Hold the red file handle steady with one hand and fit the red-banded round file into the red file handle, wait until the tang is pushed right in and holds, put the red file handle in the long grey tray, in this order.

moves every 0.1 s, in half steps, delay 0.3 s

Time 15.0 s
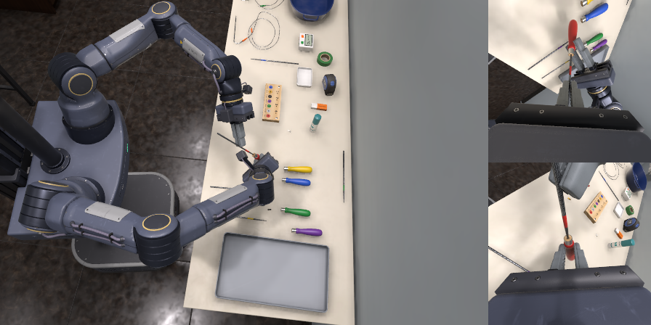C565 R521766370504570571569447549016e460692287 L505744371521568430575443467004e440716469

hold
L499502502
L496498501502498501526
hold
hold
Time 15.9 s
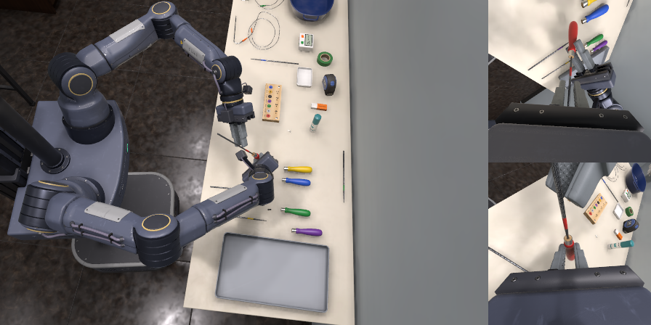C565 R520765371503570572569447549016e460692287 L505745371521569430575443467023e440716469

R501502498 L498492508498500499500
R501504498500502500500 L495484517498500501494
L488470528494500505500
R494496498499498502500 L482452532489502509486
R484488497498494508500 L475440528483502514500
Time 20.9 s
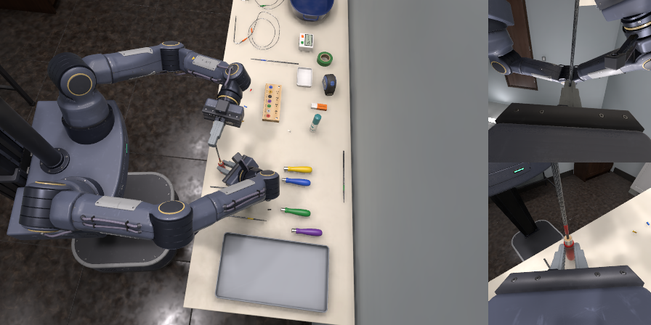C565 R489773367440561551560492580016e465703298 L483720358471505404595493471000e443747458

L496502499502500499500
R498500499
hold
hold
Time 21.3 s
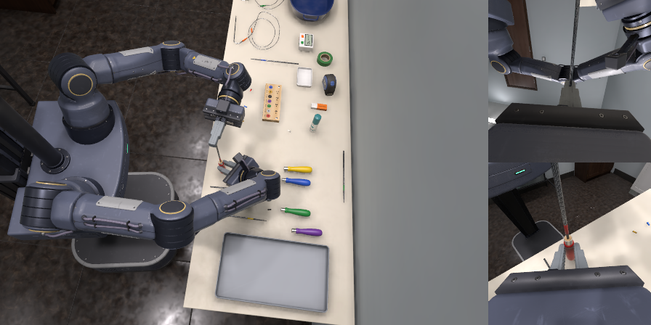C565 R489773367439561551560492580016e465703298 L484720358471506404595494471000e443746458

L496500499504500501500
L496496499504500501518
hold
hold
hold
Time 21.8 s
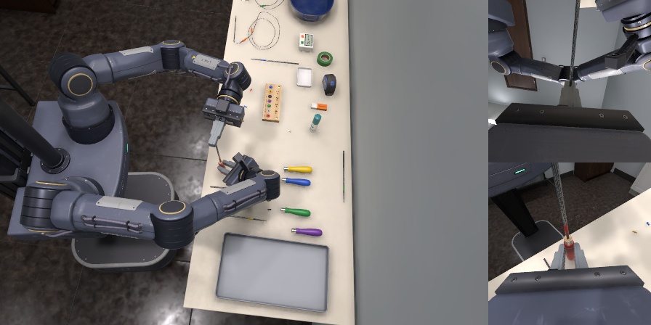C565 R489773367439561551560492580016e465703298 L484720358471507404596495471000e443746458

hold
L498498499
hold
L500510500
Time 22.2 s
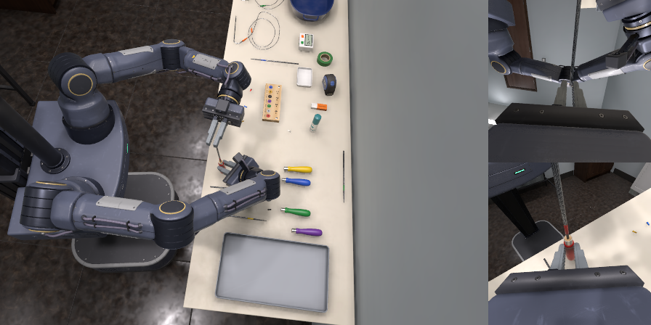C565 R489773367439561551560492580016e465703298 L484720358471507404596495471017e443745458

L500524500
L500532500
L500530500
L500518500
L498506499
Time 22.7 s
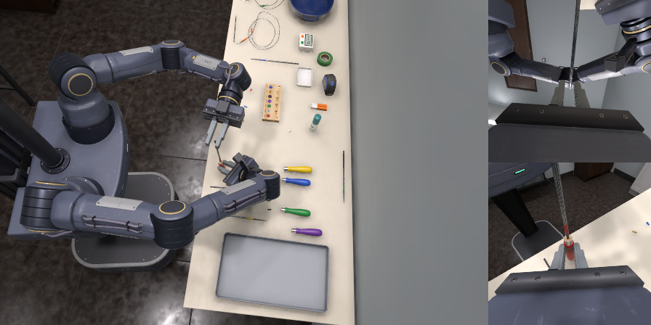C565 R489773367439561551560492580016e465703298 L484722358471507404596495471018e442746458

hold
L498500499501500498482
hold
L498498499
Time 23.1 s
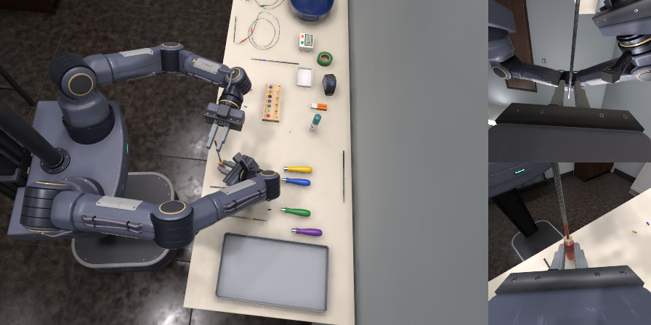C565 R489773367439561551560492580016e465703298 L484726358471507404596495471018e442748458

hold
hold
hold
hold
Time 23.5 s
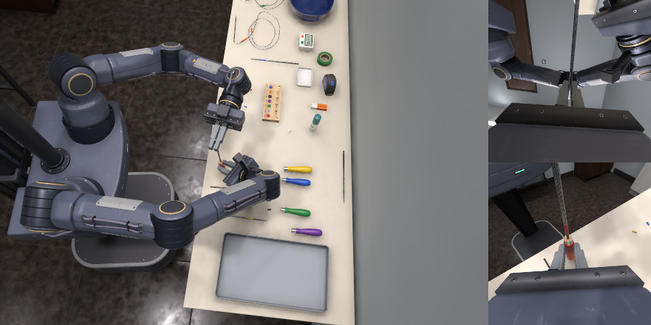C565 R489773367439561551560492580016e465703298 L484726358471508405595494471004e442748458

L498494499
L496492499
L496490499
L496488499
L498490499
hold
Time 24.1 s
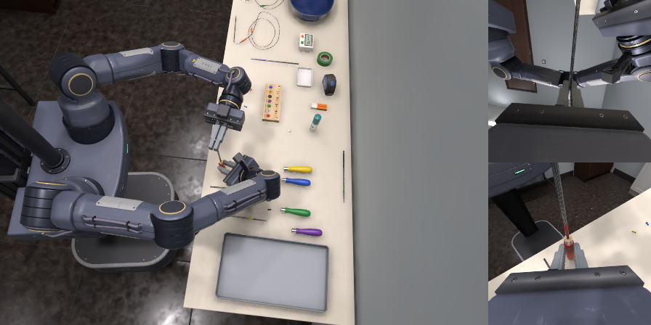C565 R489773367440561552560492580016e465703298 L484726358471508405596495471004e442748458

hold
L498498499
L498502499498500499526
hold
hold
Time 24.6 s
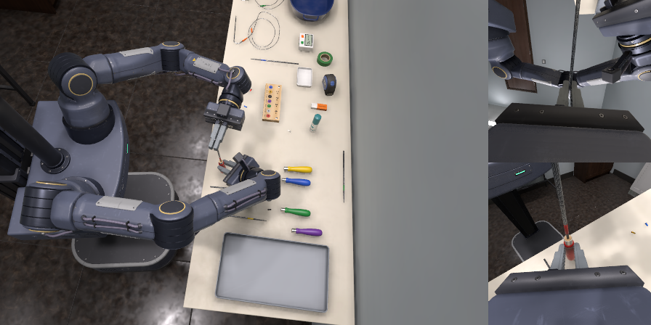C565 R489772367439560552560492580016e465703298 L484725358471508405596495471004e442747458

hold
hold
hold
L498500501
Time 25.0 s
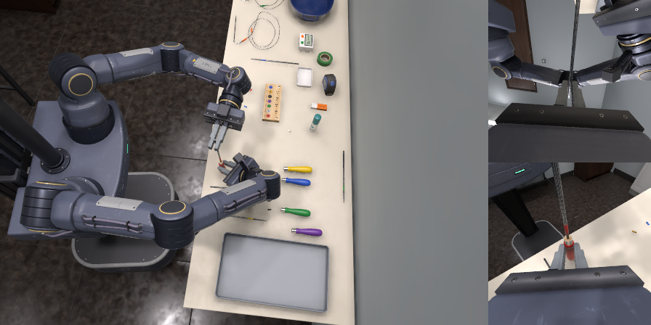C565 R489773366440561551560492580016e465703298 L484726358471507404596494471015e442748458

L501496511
L503490524502500499504
L509486540506500500500
L512484550509500498510
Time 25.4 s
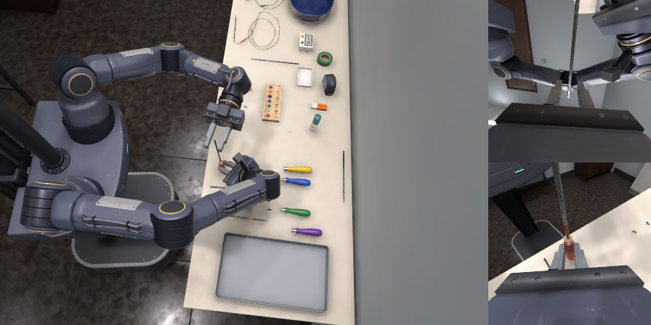C565 R489773366440561551560492580016e465703298 L484726359471507404595494471030e442748458

R498496501501500498500 L513490548514500496500
R498490499 L509498538523500494517e502460515
R499472496500500494500 L505508525529498492500
R506456487498500487500 L502514515532498491503
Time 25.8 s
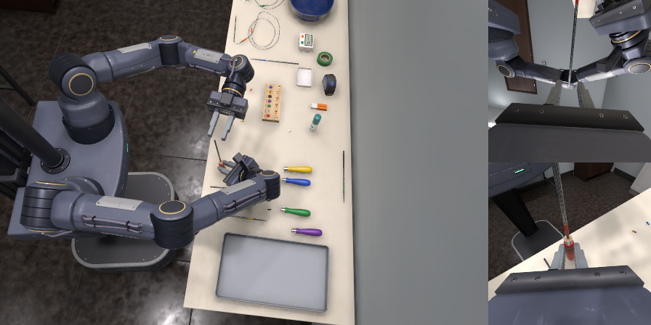C565 R489773366440561551560492580016e465703298 L487723367472512405595495471033e441744462

R520446468494498477500 L500518513534498491500
R534450448495498469500 L502518513534498491500
R549460425492496462500 L502518513534496489500
R560474409491496460500 L502518515534496489500
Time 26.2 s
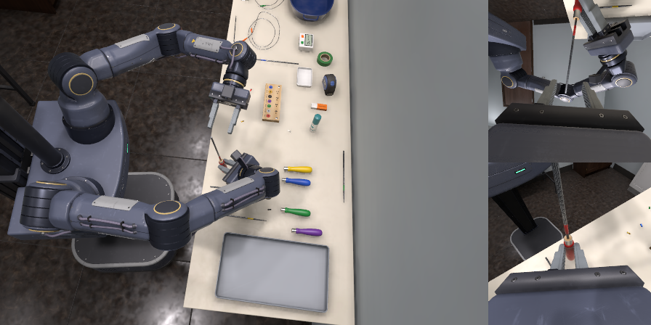C565 R490767365444566551559489580016e464697296 L488725373474533409596496471050e441734465

R567484401488496457500 L503518518536498490500
R566490399486494454500 L504518516534498491500
R568492399485494454500e473474465 L504516516534496491500
R568496399485494454500 L504514516532496491500
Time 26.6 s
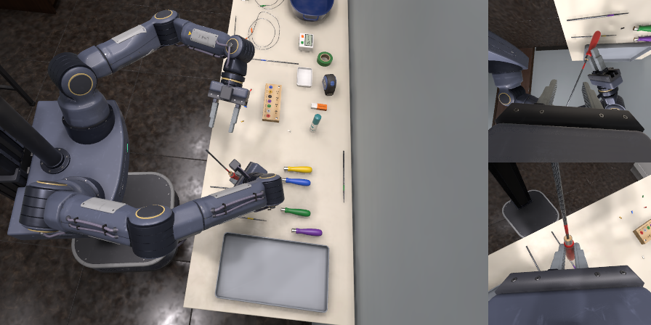C565 R502760349464581545553478582016e458685290 L489729376479556420596496472050e442723467

R570502398483492453500 L502512513527498493500
R568506397480492454500 L501508511518500495500e507482490
R567512401476492453500 L498504506509500497500
R569514402474492453500
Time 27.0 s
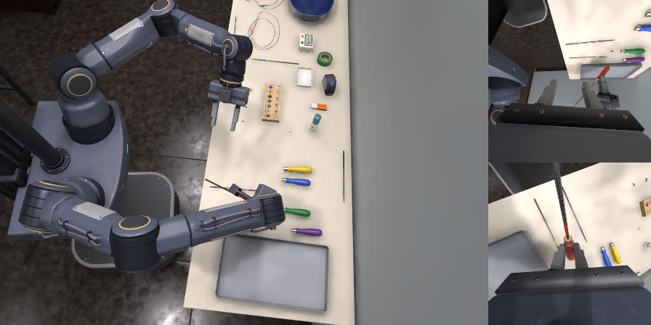C565 R517759327492594534540471587016e452679282 L491733380485575436596496473050e442712466

R567520401474490455500
R566526403473490457500
R564532404471492456500
R560536411469494457500
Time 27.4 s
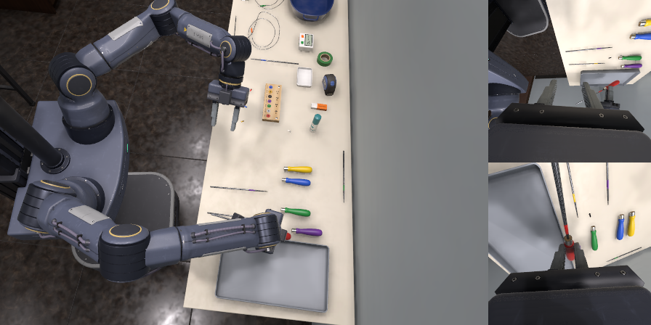C565 R532762305522596518525476594016e448676277 L491734381486579440596497473050e442709466

R549544425470494460500
R537546446476496468500
R521538473483498478500
R507526492491498489500
